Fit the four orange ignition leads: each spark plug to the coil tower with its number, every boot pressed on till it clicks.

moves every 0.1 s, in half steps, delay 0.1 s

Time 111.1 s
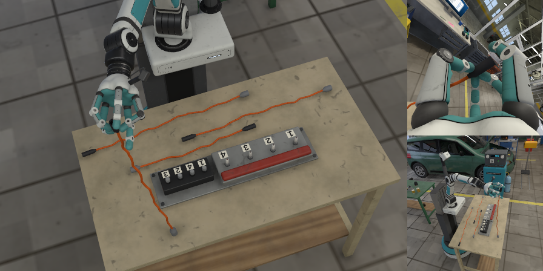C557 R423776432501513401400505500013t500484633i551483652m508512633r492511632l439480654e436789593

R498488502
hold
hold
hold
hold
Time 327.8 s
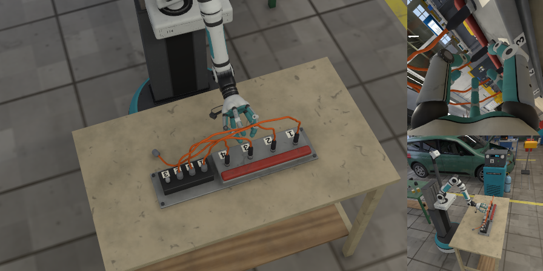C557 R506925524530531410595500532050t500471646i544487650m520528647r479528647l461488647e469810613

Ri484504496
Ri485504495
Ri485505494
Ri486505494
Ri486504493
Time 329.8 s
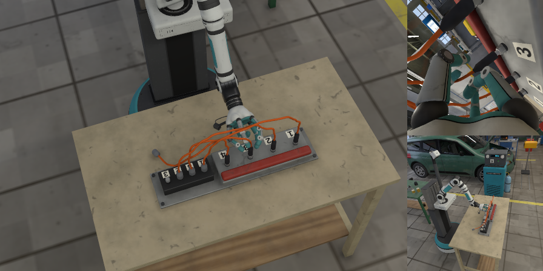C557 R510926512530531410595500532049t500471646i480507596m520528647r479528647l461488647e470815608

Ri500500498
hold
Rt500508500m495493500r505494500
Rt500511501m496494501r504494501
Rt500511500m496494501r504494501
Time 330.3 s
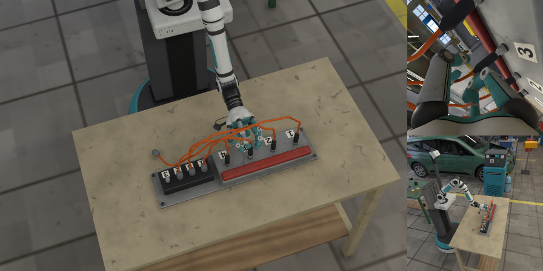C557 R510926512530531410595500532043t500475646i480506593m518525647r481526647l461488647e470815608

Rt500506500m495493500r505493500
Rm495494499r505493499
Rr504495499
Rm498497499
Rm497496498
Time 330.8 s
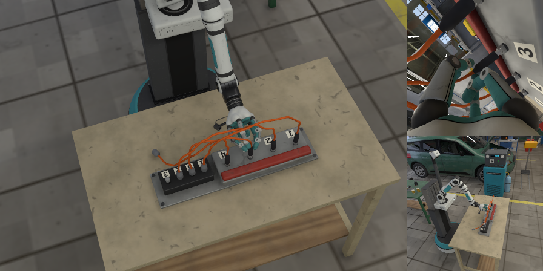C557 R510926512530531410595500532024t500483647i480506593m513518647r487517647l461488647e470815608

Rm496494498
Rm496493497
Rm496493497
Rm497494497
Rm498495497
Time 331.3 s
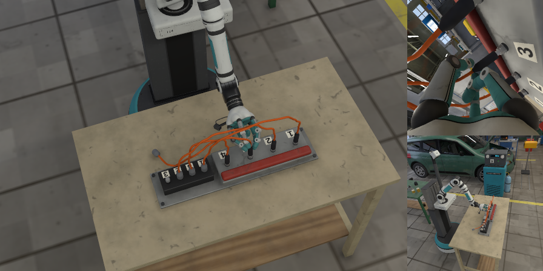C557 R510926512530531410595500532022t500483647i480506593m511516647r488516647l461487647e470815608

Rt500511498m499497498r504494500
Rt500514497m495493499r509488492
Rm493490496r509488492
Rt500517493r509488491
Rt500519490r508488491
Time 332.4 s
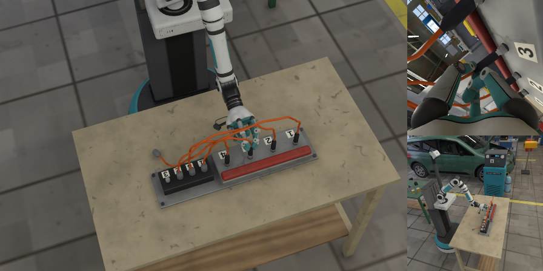C557 R510926512530531410595500532013t500491648i480506593m511517648r492512645l461488647e470815608

R500502500
R500504500
R502504500
R502504502
R499504506
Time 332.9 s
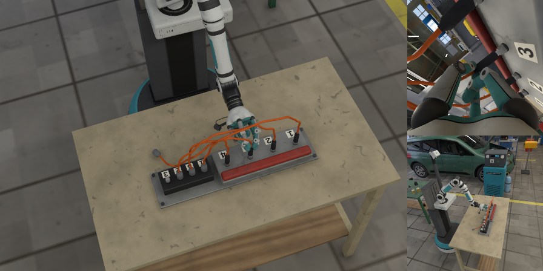C557 R510926512530531410595500532013t500491648i480506593m511517648r492512645l461488647e470815608

R497504505
R495504503
R494504501
R492504500
R494504499
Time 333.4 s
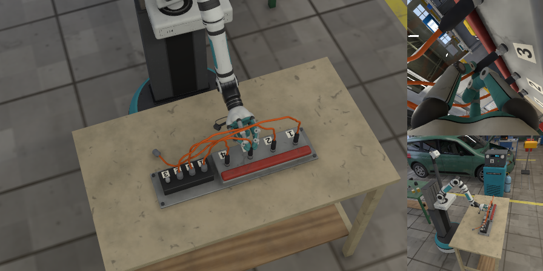C557 R510926512530531410595500532013t500492648i480506593m510517648r492512645l461488647e470815608

R498504498
R501504496
R502504498
R502504500
R502506502
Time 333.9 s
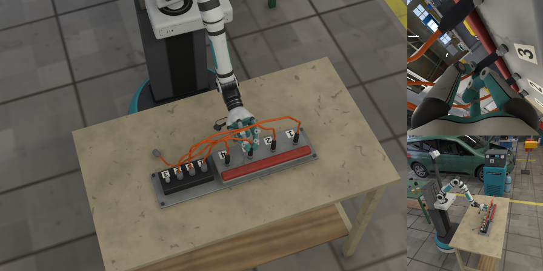C557 R510926511530531410595500532013t500492648i480506593m510517648r492512645l461488647e470816608

R499506504
R497506504
hold
hold
Rt500520484
hold
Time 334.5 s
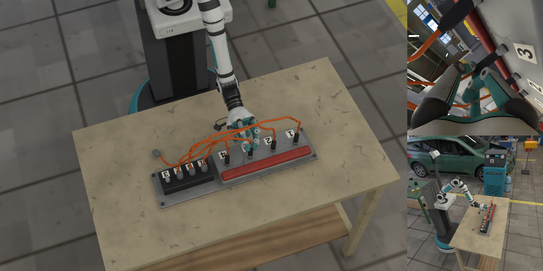C557 R510926511530530410595500532013t500492647i480506593m510517648r492512645l461488647e470816608

hold
hold
hold
hold
hold
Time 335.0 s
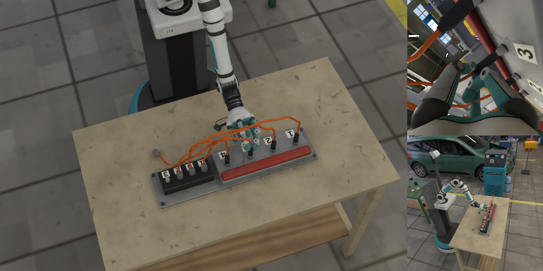C557 R510926511530530410595500532012t500492646i480506593m509517648r493513645l461488647e471816608

hold
hold
R497508504
R497512504
R497514504
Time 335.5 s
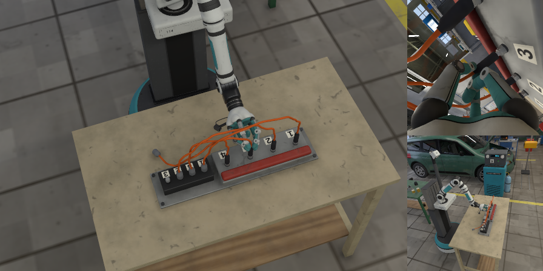C557 R510927511530530410595500532012t500492646i480506593m509518648r493513645l461488647e471816607

R497518504
R497520504
R497518504
R497516504
R499518504
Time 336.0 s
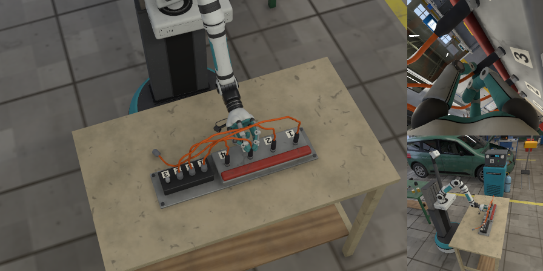C557 R510928511530530410595500532012t500493645i480506593m508518648r493513645l461488647e471817606

hold
hold
hold
hold
R499510504
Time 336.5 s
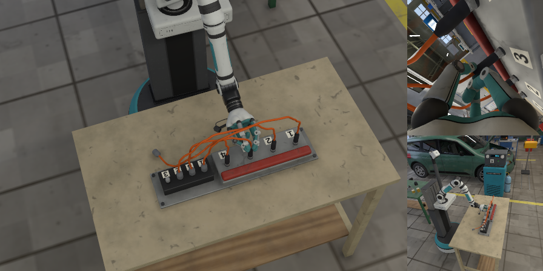C557 R510928511530530409595500532012t500493645i480506593m508518648r493513645l461488647e471818606

R499504504
R499502504
R499498504
hold
hold
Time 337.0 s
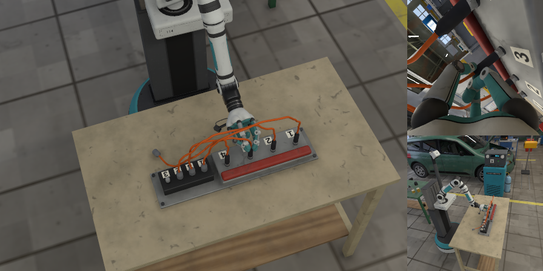C557 R510928511530531410595500532012t500493645i480506593m509518648r494513645l461488647e471817607

hold
Rt500493499m504506500r496506500
Rt500490500
Rt500490499
Rt500490499m505507500r496506499
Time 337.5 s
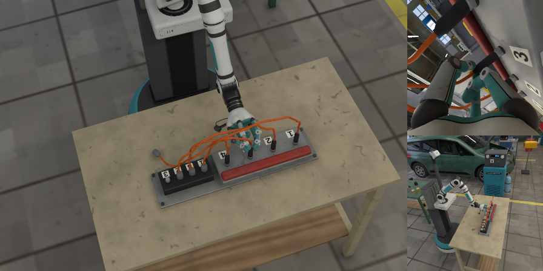C557 R510928512530531410595500532025t500484644i480506593m512522648r491518644l461488647e471817607

Rt500487501m504503500r494506501
Rt500489502m504501499r493507502
Rt500494502r494504502
Rm502499499
Rt500500501r498500501
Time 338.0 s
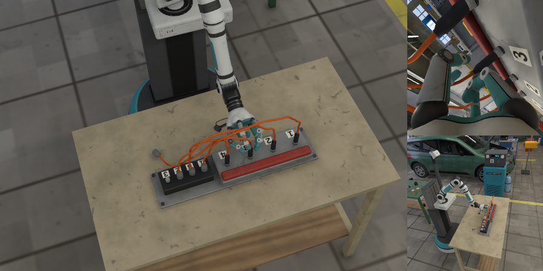C557 R510928512530531410595500532042t500472646i480506593m516525647r483524646l461488647e471816607

Rm501500500r499500501
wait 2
R494496511
R489496522
R487496534
R484494542
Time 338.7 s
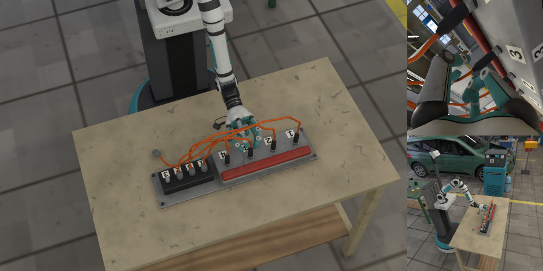C557 R509928516530531410595500532043t500472647i480506593m517524647r482525647l461488647e470815608

R480486551504500501500
R478476559509500504500
R479456557519500506500
R479442553527500509500
R483434546531500510500
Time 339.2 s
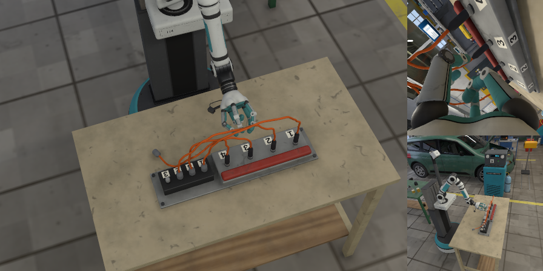C557 R504920530529543415595500532043t500472647i480506593m517524647r482525647l461488647e464801623

R486436540533500511500
R488446532527500509500
R491460525519500506500
R495478513
R497490504504500501500
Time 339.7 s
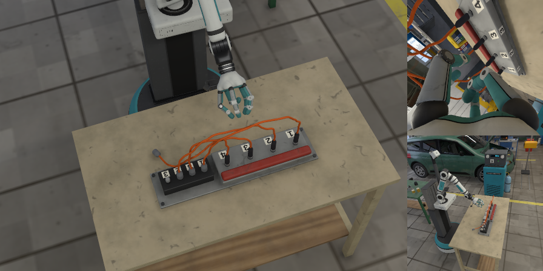C557 R501909538525561425595500532043t500472647i480506593m517524647r482525647l461488647e455790640

hold
hold
R498498502
Rt500508500i500500510m500500502r501499502l503501502
Rt500524499i510498536m502503506r503498505l504504506
Rt500542491i525495551m497497507r505498508l509508507
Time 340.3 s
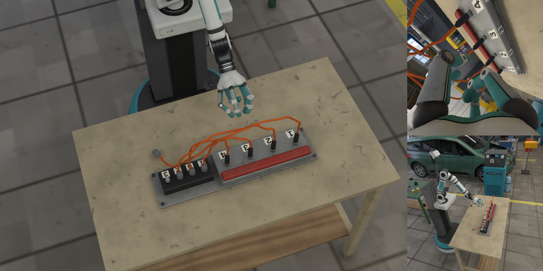C557 R501909538525562425595500532041t500476647i480507599m518525648r482525648l462488648e455790640

Rt500542485i541491549m496496506r502501507l513510505
Ri532493527r504497503l510507503
Rt500521487i523490517m497496500
Rt500517489i524490515m499498500l505502500
Rt500517489i528489514m498497497r503496497l505501497
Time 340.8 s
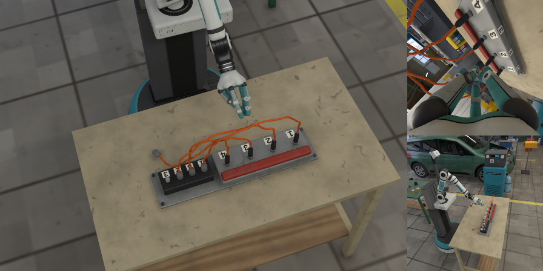C557 R501909538525562425595500532022t500503646i493513638m515522655r486523656l472497655e455790640

Rt500507496i527487502m497495486r502495485l507499486
Rt500500499i529481484m499497468r500497467l504496468
Rt500496501i530480477m504504459r497500459l496493459
Rt500497501i522483479m504507468r494506471l491494468
Rt500496501i511493490m502503483l492496484
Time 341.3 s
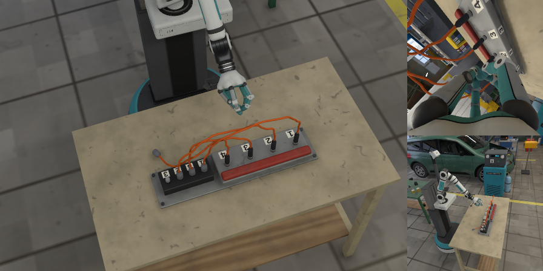C557 R501909538525562425595500532013t500503645i517498617m513517619r489516618l481494619e455790640

Rt500498501i504496498m503504497
Ri503497498m501502498r498503497l498499498
Rt500491503m496495502r504495502
Rt500487504m496495502r504495502
Rt500487504i501500499m496495502
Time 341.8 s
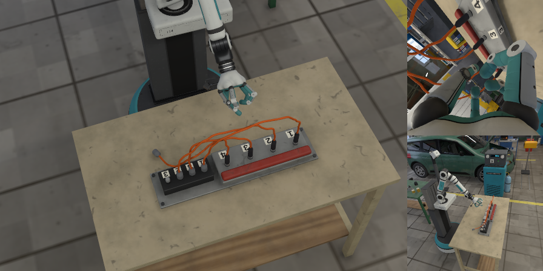C557 R501909538525562425595500532018t500496648i525492609m514519611r486519612l474492608e455790640

Rt500487503m496495502r504495502
Rt500487502m496495501r504495501
Rt500487502m496495501r504494501
Rt500487501m496494501r504494501
Rt500487501m496494501r504494501
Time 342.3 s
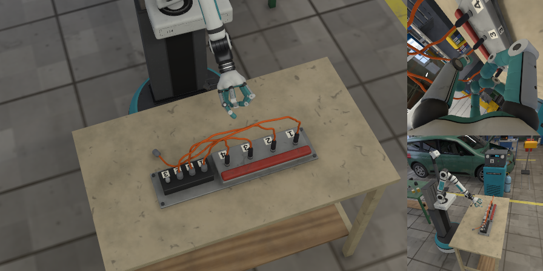C557 R501909538525562425595500532020t500475653i526492608m508512614r492511615l474492608e455790640

Rt500487500m496494501r504494501
Rt500489499m495495500r505495500
Rt500495499m495495500r505495500
Rt500501498m494496500r505496500
Rt500505498m495497501r505497501
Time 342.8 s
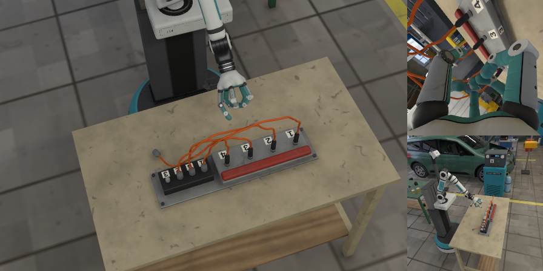C557 R501909538525562425595500532022t500460652i526492608m507504618r493504619l474492608e455790640

R494498501t500505497m495499502r505499502
R482498497505498503500t500505497m496500503r504500502
R467496491511496506500t500505497m496501503r504500503
R446492485518494512500t500506497m497501503r503501503
R431494480524494515500t500505497m497501504r503501503
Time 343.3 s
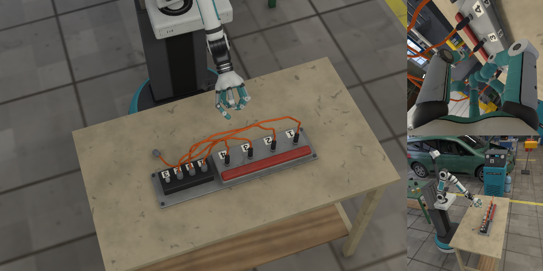C557 R498909537525565428594501533015t500467648i526492608m506503624r494504625l474492608e453790641

R417494475527492516500m498502504r502501503
R409496474529490516500m498502504r502501503
R399496474531486516500m499502504r502501503
R391500472533484517500m499502504r501502504
R387500472533486517500m500502504r501502504
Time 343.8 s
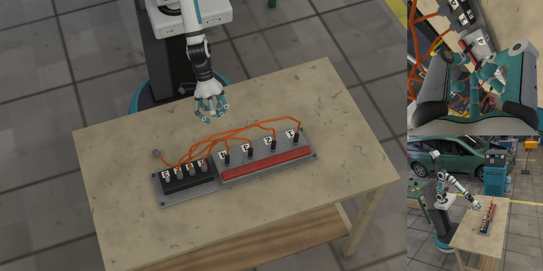C557 R474908530519585452589505544015t500472645i526492608m506506632r493507633l474492608e445790637

R387502472535486519500m500502504r500502504
R387506474535486521500m500503504r500502504
R389512474535486521500m501503504r499502504
R392524477535486521500m501503504r499503504
R396538477535484521500m502503504r498503504
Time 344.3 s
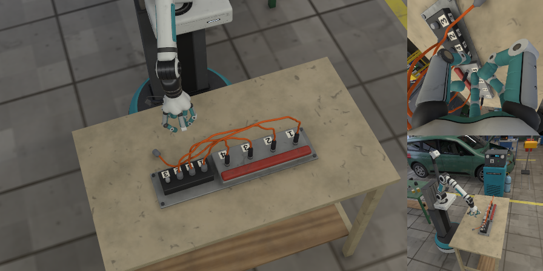C557 R447910524510597480583504556019t500472645i526492608m507510638r492510639l474492608e440796624

R416552483531486518500m502503504r498503504
R441564490522492514500m502503504r498503504
R464566497512496511500m502503504r498503504
R482560500507496505500t500499500m502503503
R493550503t500497501
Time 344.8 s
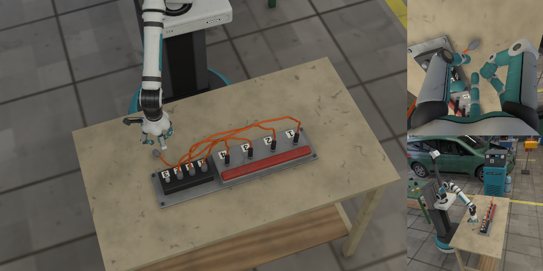C557 R427926521496600505576500565028t500472645i526492608m511515645r489515646l474492608e435811604

R497538504500500502500
R499520504t500498501
R500506502
hold
hold
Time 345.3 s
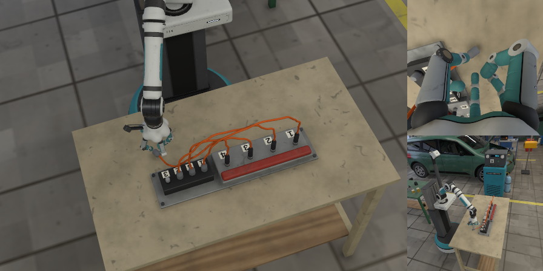C557 R426933521495600505576500565031t500469646i526492608m512516646r488516647l474492608e435813602

hold
hold
R502498502
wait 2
Ri498501501
Ri494502502
hold
Ri494502502
Ri494502502
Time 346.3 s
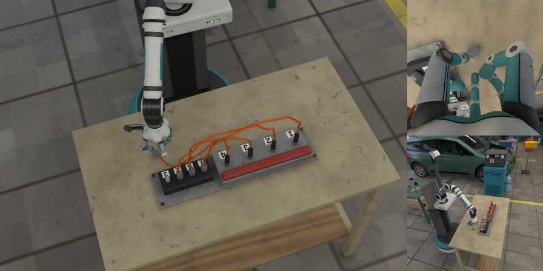C557 R426933521495600505576500565031t500469646i521493610m512516646r488516647l474492608e435813602

Ri494502502
Ri494502501
Ri494502501
Ri494502501
Ri494502501
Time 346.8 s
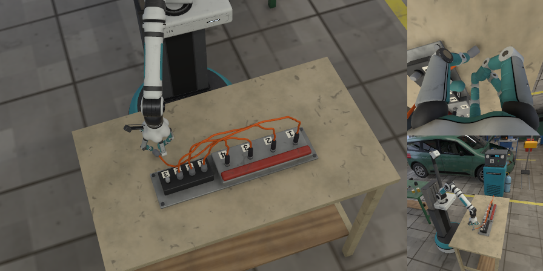C557 R426933521495600505576500565031t500469646i513496613m512516646r488516647l474492608e435813602

Ri494502501
Ri494502500
Ri493502500
Ri493502500
Ri493502500
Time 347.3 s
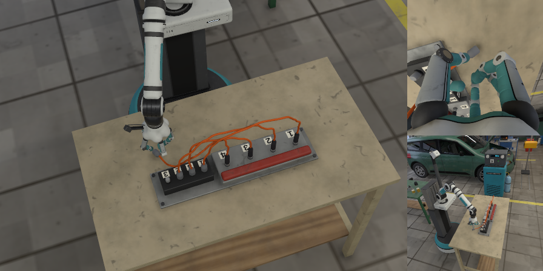C557 R426933521495600505576500565031t500469646i504499614m512516646r488516647l474492608e435813602

Ri493502498
Ri493502496
Ri493502494
Ri493502493
Ri494502493
